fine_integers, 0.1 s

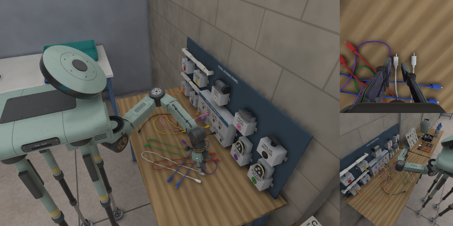R 649 -195 57, 11 -13 -98, -77 -64 0, 25. Base. Camera 215 -833 1072, 28 72 -63, 93 -36 0
64902,-19470,5697,27696,-12963,2437,2464,0,0,0

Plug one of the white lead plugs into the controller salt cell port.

64613,-19176,3297,27569,-13234,2418,2460,22,-3,-1
